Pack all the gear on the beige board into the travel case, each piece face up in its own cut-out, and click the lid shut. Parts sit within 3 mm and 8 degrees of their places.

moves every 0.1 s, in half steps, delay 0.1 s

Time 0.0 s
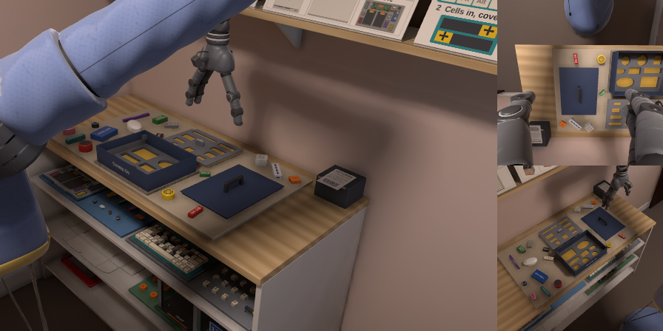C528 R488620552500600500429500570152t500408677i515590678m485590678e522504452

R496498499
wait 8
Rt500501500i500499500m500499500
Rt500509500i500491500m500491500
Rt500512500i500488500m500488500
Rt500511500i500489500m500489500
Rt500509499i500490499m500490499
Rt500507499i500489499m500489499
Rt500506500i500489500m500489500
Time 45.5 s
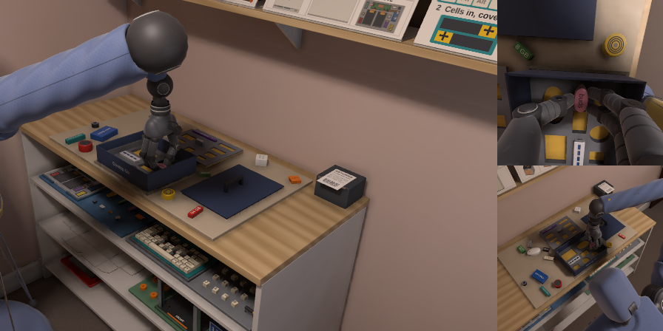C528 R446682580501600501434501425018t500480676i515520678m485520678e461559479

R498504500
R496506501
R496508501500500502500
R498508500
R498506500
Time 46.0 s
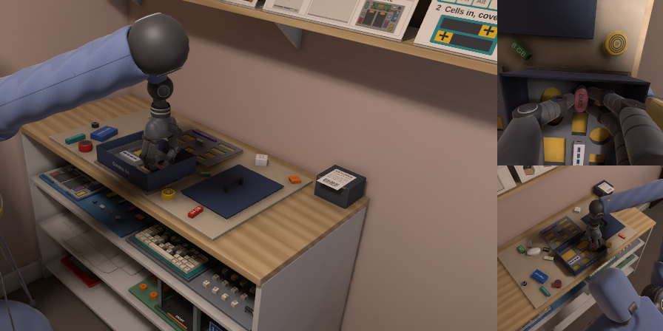C528 R446684580500600500434500425018t500480676i515520678m485520678e461561479

R498504500
hold
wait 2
Rt500507498i500494498m500494498
Rt500501500i500499500m500499500
Rt500499500i500502500m500502500
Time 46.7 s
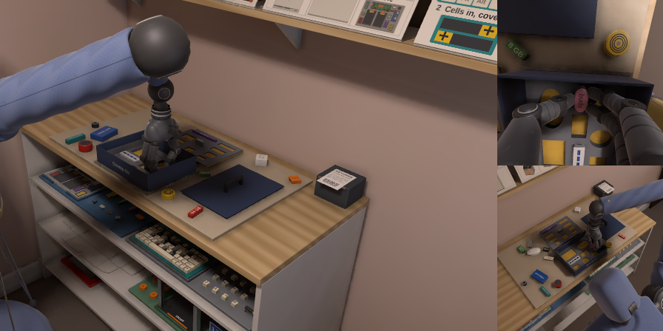C528 R446686580500600500434500425018t500480676i515521678m485520678e462562479

Rt500498500i500503500m500503500
Rt500498500i500503500m500503500
hold
Rt500498500i500501500
Rt500498500
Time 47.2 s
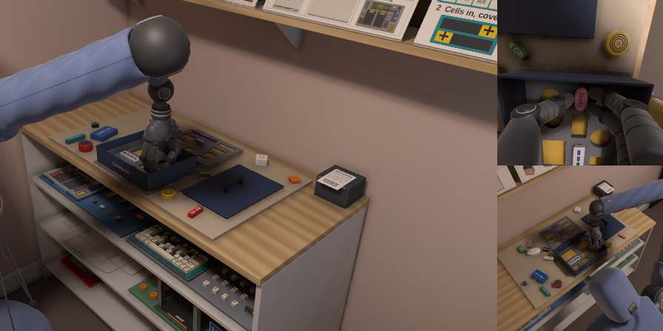C528 R446686580500600500434500425025t500477677i515524678m485524678e462562479

Rt500498500
hold
Rt500499500
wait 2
R496486501t500492500i500508500m500508500
R498470502t500484500i500517500m500517500
R500452502t500481500i500519500m500519500e488480486
R505442505500498500500t500487500e484474485
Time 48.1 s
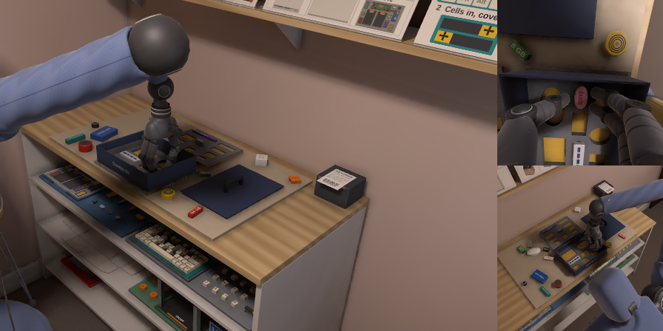C528 R446683580500600500434500425041t500467677i515531678m485531678e461561479

R524444514500494498500e487476494
R547454523500488500500e493484507
R575470536500484500500e500494524
R594486547500480500500e504500539
R605496553500476498500e506502554
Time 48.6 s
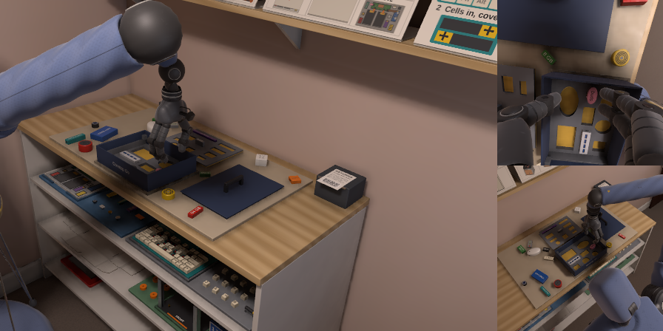C528 R456671585500600501440501420067t500455677i515544678m485544678e458555479

R609500553500476498500e507504560
R611502554500476498500e508508566
R611506554501476496500e507512572
R611510554501476496500e506514578
R613514554501476496500e507520584
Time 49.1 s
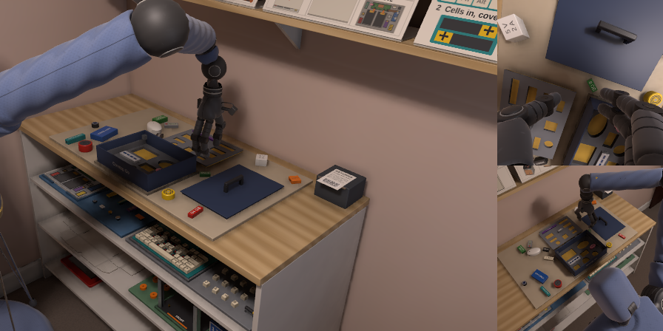C528 R486672598499600500459500409067t500455677i515544678m485544678e459555496

R613518554501476496500
R611520554501476496500e515552585
R605522551501476496500e515560587
R594524545501478496500e507550588
R573518536501484496500e498536577
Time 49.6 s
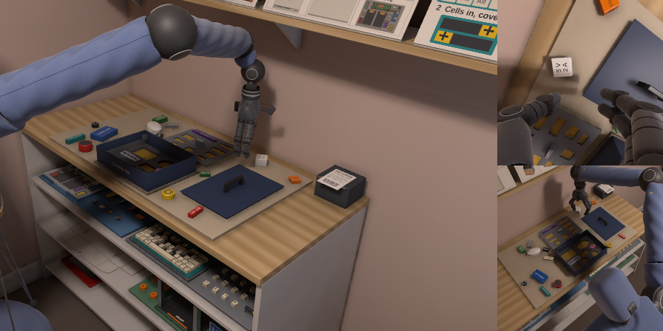C528 R516677612499600500480500402067t500455677i515544678m485544678e462564519

R547512525501490496500
R524504512501494496500
R507502505
hold
hold
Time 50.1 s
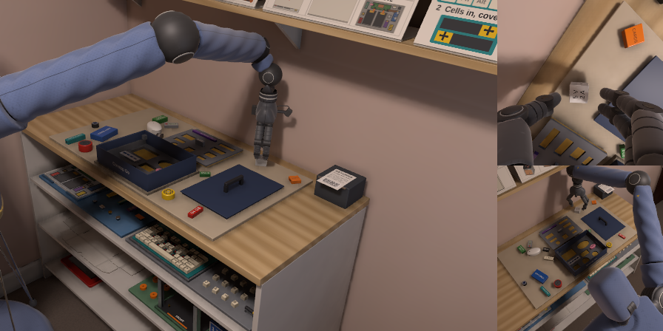C528 R528680617500600500489500401067t500455677i515544678m485544678e461568531

hold
R498500502t500504500i500496500m500496500
R498506502t500505500i500495500m500495500
R498514502t500505500i500495500m500495500
R497518504t500505500i500495500m500495500
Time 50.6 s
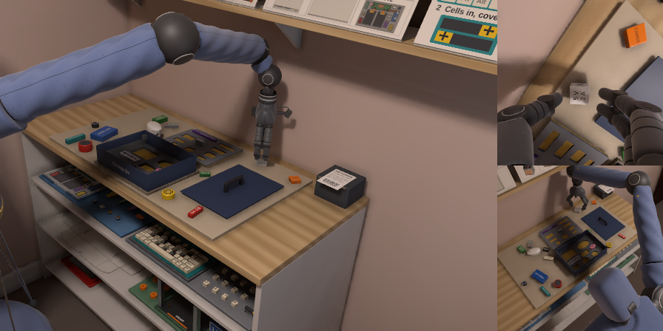C528 R528682618500600500489500401060t500458677i515541678m485541678e461569531

R500518502502500500500t500505500i500495500m500495500
R498518502t500505500i500495500m500495500e513532506
R498514500500500500500t500506500i500495500m500495500e512534504
R498510500t500506500i500495500m500495500e509530505
Rt500506500i500495500m500495500e505518507
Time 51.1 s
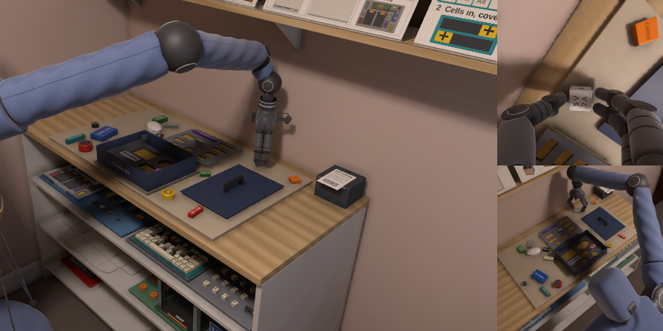C528 R528687618500600500489500401046t500465677i515534678m485534678e463574530

R496498499t500506500i500495500m500495500
Rt500506500i500495500m500495500
Rt500501500i500495500m500499500
Rt500504498i500498499m500497499
Rt500510497i500494498m500493498
Rt500517495i500490497m500488497
Rt500517495i500488497m500488497
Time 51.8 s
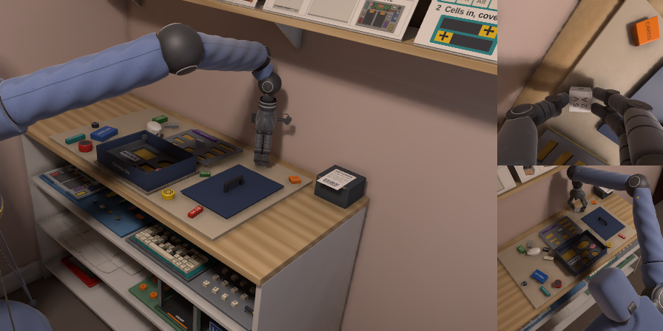C528 R528687618500600500489500401037t500470677i515529678m485530678e464575530

Rm500487497
R496486499i500487497
R494474499
R484460498500496500500m500487496
R470454495500492500500
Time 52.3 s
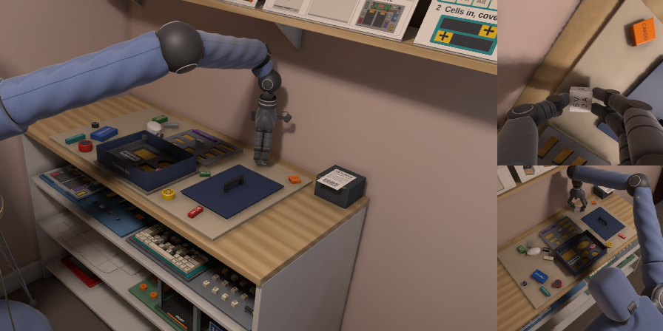C528 R528685618500600500489500401034t500472677i515529678m485529678e464574530

R443458489500488500500
R416470483500482500500
R394474480500476500500
R380474477500472502500
R374472476500472502500
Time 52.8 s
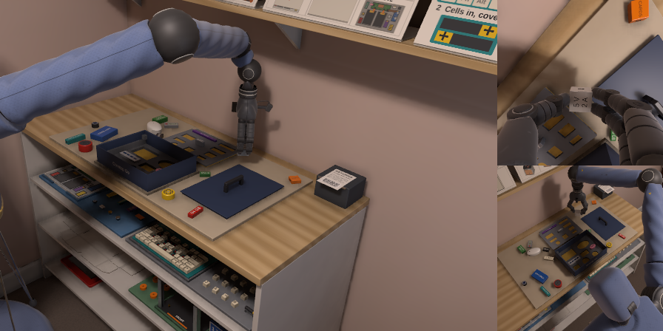C528 R508676614501600501505501400034t500472677i515529678m485529678e462565518

R374470476500472502500e491468454
R374468476498472502500e486466459
R372468476497470504500e487470466
R374476476499470504500e491478468
R374486476500472502500e492482472
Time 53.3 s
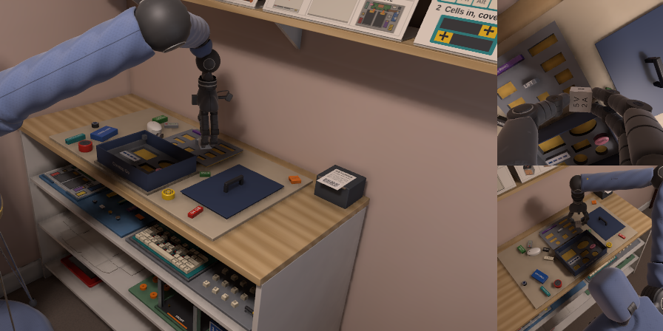C528 R476669608501600501531500405034t500472677i515529678m485529678e459555504

R374496476500472502500e493488481
R374498478499472504500e494490487
R372506476497470504500
R374514476498470502500
R374524476500472502500
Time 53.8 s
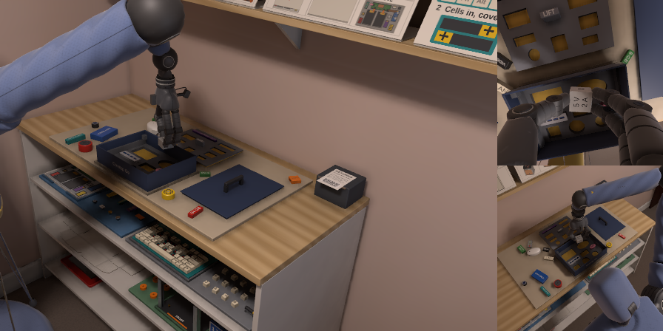C528 R443669602501600500554500416034t500472677i515529678m485529678e456550499

R374528478499472504500e500500514
R380530477499472504500
R390528481500474502500
R413528485500482502500
R441528491499488504500
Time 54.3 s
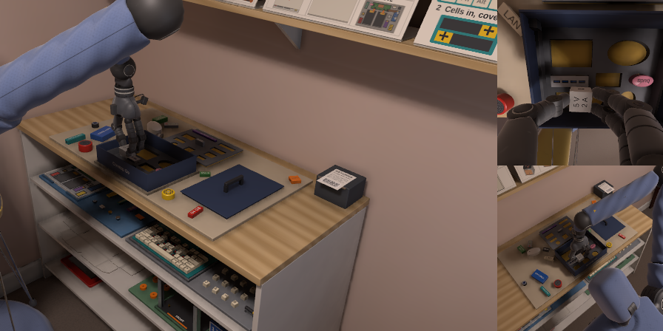C528 R413677597501600501573500431034t500472677i515529678m485529678e456549504

R468522495
R486514498500496502500
hold
hold
hold
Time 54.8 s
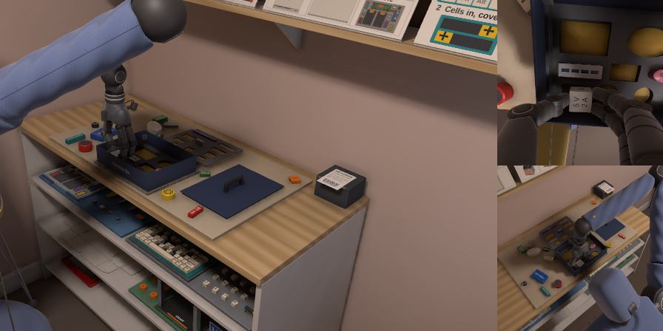C528 R408681596499600500576501435034t500472677i515529678m485529678e457551509

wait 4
R498498502
R497500504500502500500
R497502504498502498500
R498504502498502498500e499498508
R498504502
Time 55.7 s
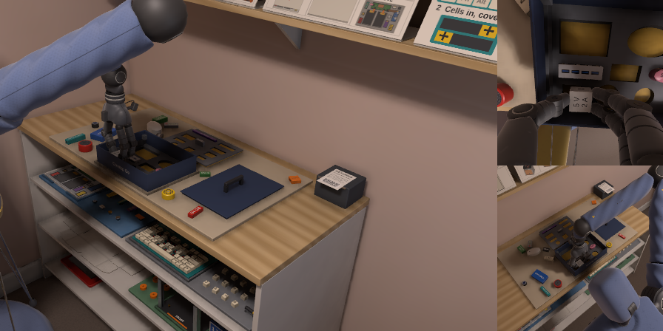C528 R408682596500600500575500434034t500472677i515529678m485529678e457552510

R496504501
R496504501
hold
R498500500
hold
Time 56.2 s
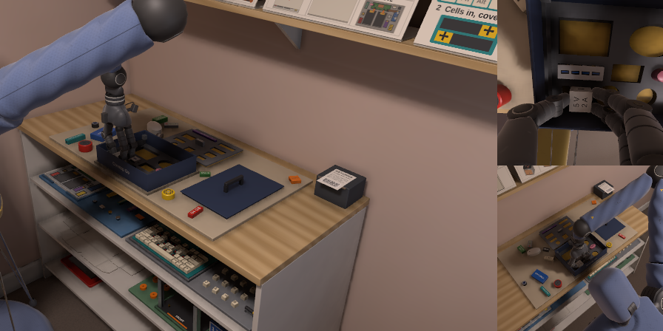C528 R408684597500600500575500434034t500472677i515529678m485529678e457552511

hold
Rt500512496i500490497m500490497
Rt500504499i500497499m500497499
Rt500499500i500501500m500501500
Rt500498500i500502500m500502500
Rt500497500i500503500m500503500
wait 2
Rm500499500
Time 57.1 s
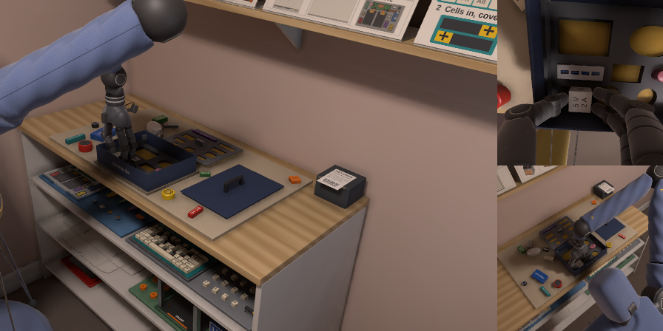C528 R408684596500600500575500434042t500468677i515532678m485532678e457552511

Rt500499500m500499500
hold
R498496500502500502500i500499500
R500494498512500512500
R503494494523500524500e536554382
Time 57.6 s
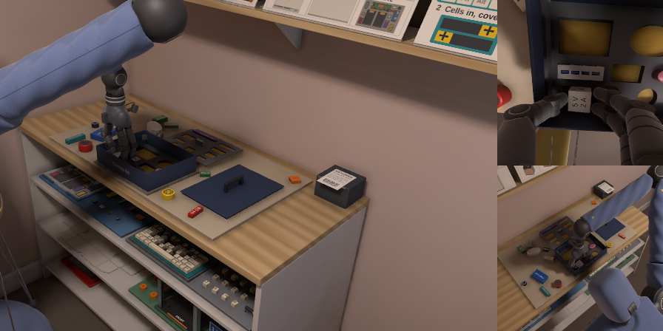C528 R408684597499600501575502434042t500467677i515532678m485532678e457552510

R507494491527500533500e535562354
R507492493529500535500e529574349
R507492495529500535500e527590350
R507494493529500533500e520600357
R509496493529500533500e513602366
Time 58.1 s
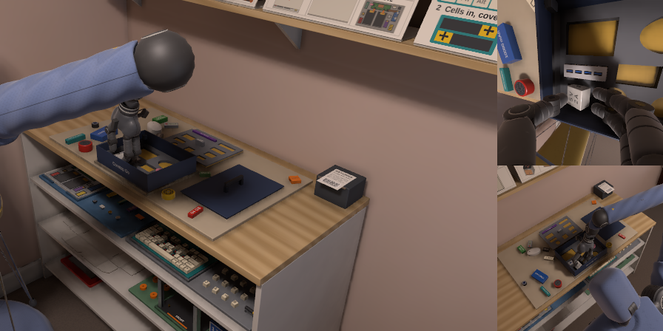C528 R409682595471593524569538439042t500467677i515531678m485532678e464568478

R507496493524500528500e504584393
hold
R498498500505502505500
hold
R498498500
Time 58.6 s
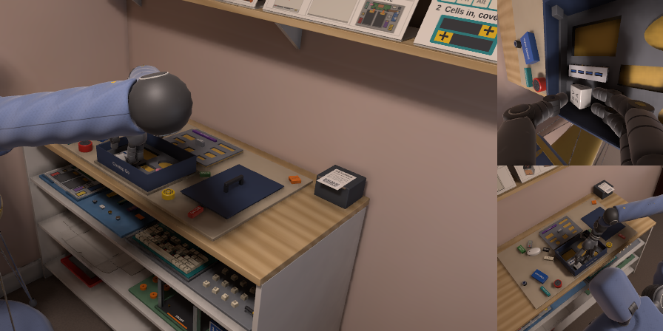C528 R410682595458583537562556445042t500467677i515531678m485532678e465583458

R498498502
R493498505
R489498506500498500500
R489498508
R489498508
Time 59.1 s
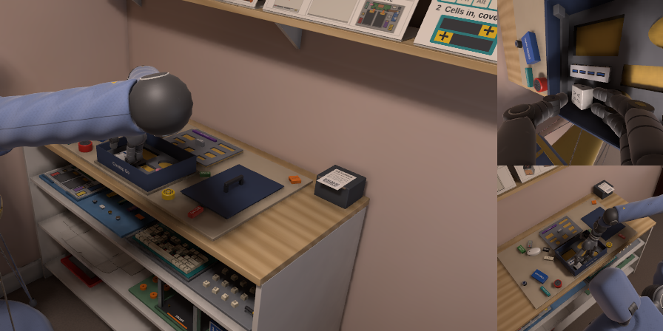C528 R409682595458583537562556445042t500467677i515531678m485532678e466583458

R489498506
R489496506
R491496507
R491498509
R489498508
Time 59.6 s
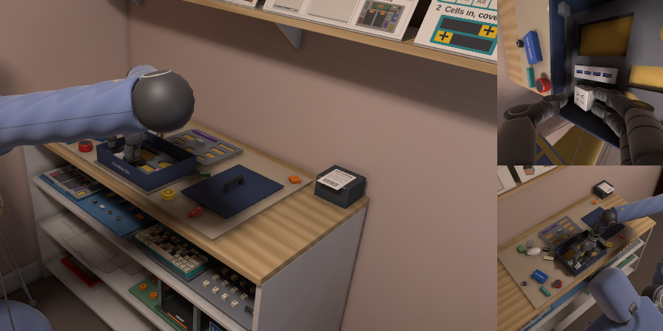C528 R407682597458583537562556445042t500467677i515531678m485532678e466583461

R491496505
R498492500
R501490496
R500488498
R498486500
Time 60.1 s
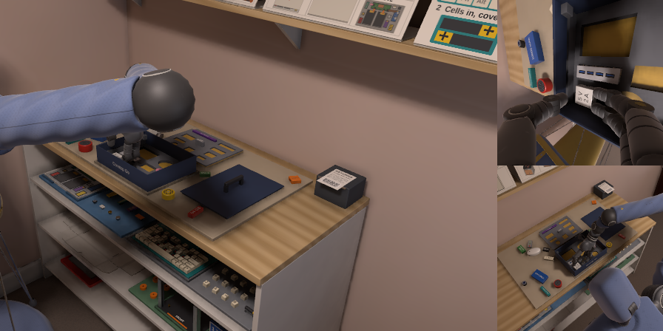C528 R407681598458583537562556445042t500467677i515531678m485532678e466582462

R498486500
R498486500
R498486500
R498486502
R496490501e497492495
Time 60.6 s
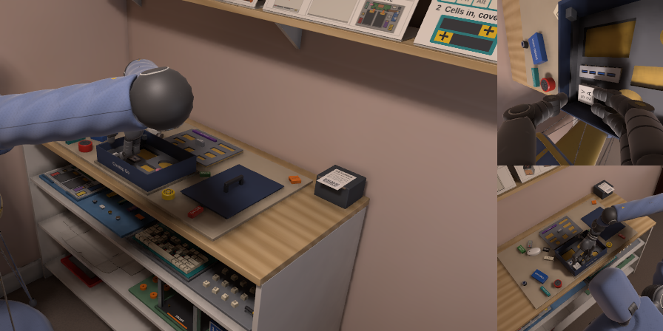C528 R407677597458583537562556445042t500467677i515531678m485532678e466581461

Re496492497
hold
R498498500
Rt500499500i500502500m500501500
R498494502t500491500i500509500m500509500
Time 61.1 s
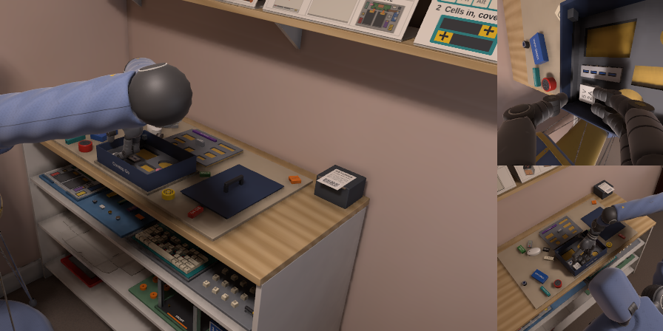C528 R407677598458583537562556445042t500467677i515531678m485532678e465579461

R499486506
R502480525497500495500
R505476547495500493500
R508476576491500491500
R513476597488500486500
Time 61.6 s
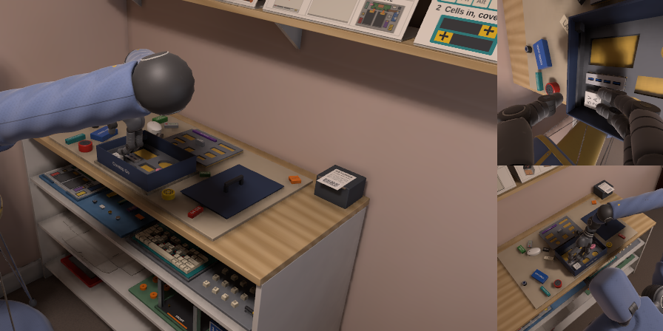C528 R408673604460585535564553444059t500458677i515540678m485540678e465576467

R517476612486500484500e500462642
R516476616488498484500e496474645
R516482616488500484500
R516486616489500482500
R516496618487500482500
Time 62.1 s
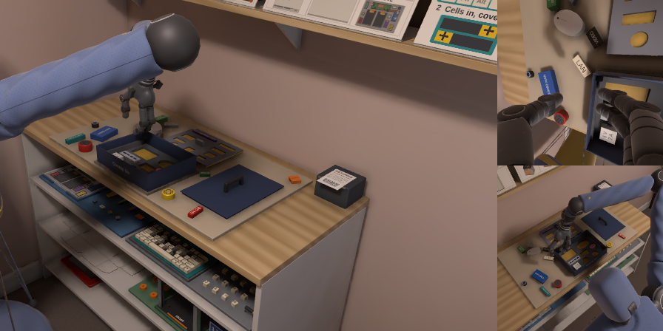C528 R414668633471593524570537439060t500458677i515540678m485540678e464565504

R518504620487500482500
R520514618489500482500
R518520616489500482500e445500649
R518526616489500482500e434504650
R516528616489500482500e424506648
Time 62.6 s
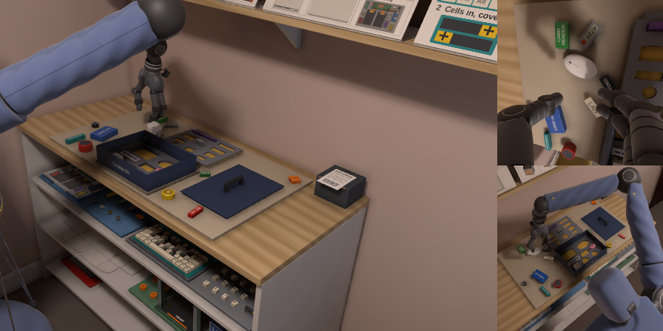C528 R420672664484598511575519436060t500458677i515540678m485540678e452559544

R517526612489498480500e423520644
R516528604491498482500
R516530594492500485500
R512528567494500487500
R508524540496500489500
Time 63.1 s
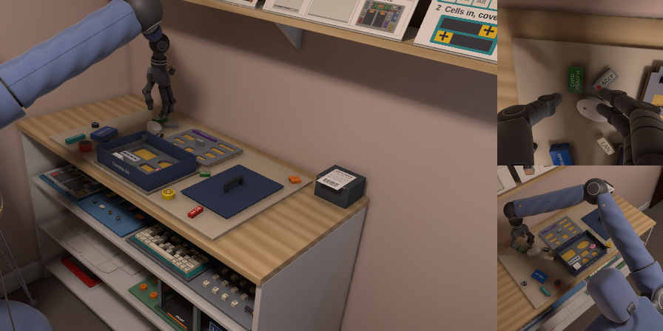C528 R425679691497600501577503436060t500458677i515540678m485540678e432563580

R503514517
R501506504
hold
hold
hold
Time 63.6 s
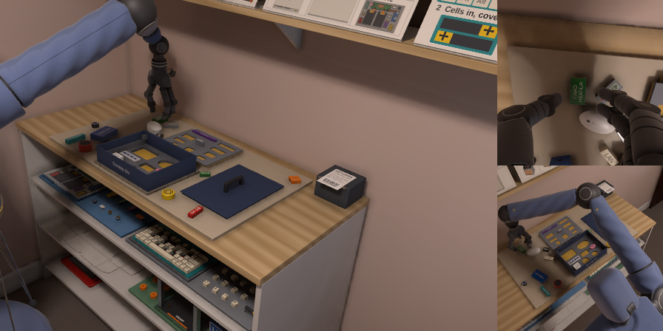C528 R426683694500600500577500436060t500458677i515540678m485540678e426566587

R496502499t500505500i500496500m500496500
R494506501i500495500m500495500
R494512501t500505500i500495500m500495500
R494516501502500500500t500506500i500495500m500495500
R494518499t500506500i500495500m500495500
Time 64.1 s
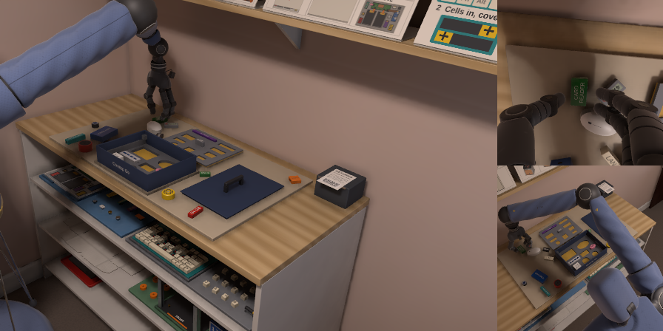C528 R425685695500600500577500436051t500463677i515536678m485536678e427566588

R496518497t500506500i500495500m500495500
R496514499t500506500i500495500m500495500
R498510500t500506500i500495500m500495500
Rt500506500i500495500m500495500
Rt500506500i500495500m500495500
